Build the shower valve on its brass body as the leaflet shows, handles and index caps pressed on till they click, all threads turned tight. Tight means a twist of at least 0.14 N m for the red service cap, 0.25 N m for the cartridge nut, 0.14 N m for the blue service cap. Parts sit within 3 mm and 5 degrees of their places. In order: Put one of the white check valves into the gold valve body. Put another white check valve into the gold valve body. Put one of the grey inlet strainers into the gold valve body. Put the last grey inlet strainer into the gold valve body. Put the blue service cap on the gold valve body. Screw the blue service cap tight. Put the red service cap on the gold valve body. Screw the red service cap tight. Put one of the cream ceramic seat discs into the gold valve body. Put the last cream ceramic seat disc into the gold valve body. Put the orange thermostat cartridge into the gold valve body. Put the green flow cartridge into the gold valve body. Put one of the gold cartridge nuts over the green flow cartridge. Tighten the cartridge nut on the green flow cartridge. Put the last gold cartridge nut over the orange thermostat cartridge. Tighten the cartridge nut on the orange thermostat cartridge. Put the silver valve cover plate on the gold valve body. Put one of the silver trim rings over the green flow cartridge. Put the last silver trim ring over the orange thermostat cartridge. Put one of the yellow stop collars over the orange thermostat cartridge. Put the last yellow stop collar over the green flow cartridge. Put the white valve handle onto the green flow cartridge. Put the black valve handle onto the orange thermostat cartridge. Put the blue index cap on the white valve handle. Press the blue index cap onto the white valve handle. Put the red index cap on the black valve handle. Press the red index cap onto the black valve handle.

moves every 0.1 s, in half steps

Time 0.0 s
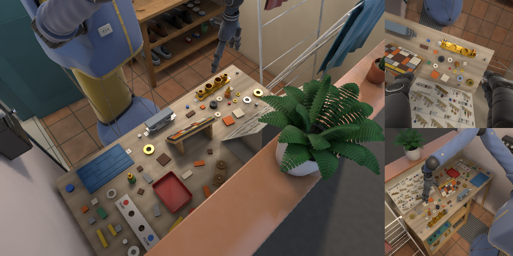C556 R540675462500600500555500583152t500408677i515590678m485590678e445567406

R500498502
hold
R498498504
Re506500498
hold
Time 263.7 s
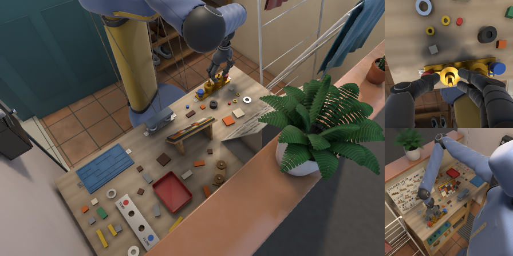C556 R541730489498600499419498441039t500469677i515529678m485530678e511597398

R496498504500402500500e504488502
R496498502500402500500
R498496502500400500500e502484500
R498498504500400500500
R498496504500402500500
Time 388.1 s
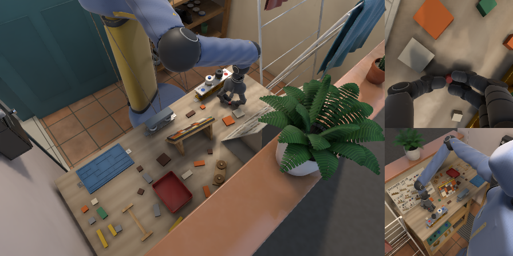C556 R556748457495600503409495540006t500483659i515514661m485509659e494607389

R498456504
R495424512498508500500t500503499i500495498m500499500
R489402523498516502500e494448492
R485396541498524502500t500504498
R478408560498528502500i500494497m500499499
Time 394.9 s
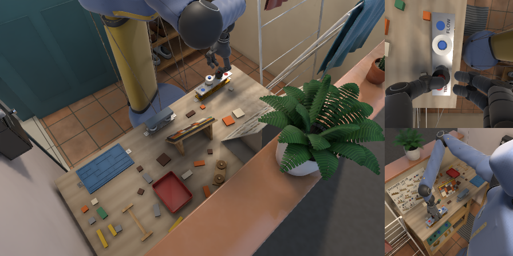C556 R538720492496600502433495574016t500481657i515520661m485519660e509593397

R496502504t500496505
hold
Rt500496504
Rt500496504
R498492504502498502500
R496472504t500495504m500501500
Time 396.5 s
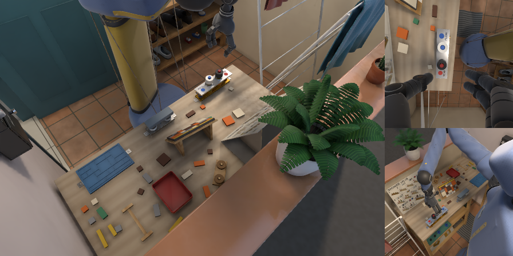C556 R537688493495600503433494574070t500453675i515545676m485545676e504565396

hold
hold
hold
hold
hold
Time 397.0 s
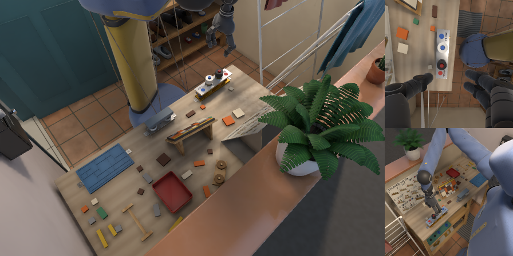C556 R537688493495600503433494574070t500453675i515545676m485545676e504565396

hold
hold
hold
hold
hold
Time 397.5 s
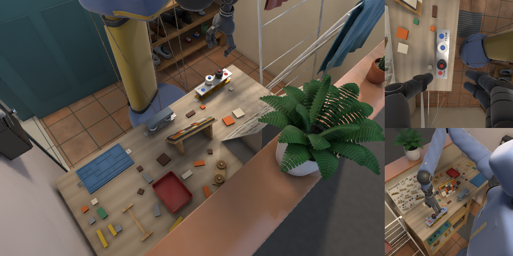C556 R537688493495600503433494574070t500453675i515545676m485545676e504565396

done
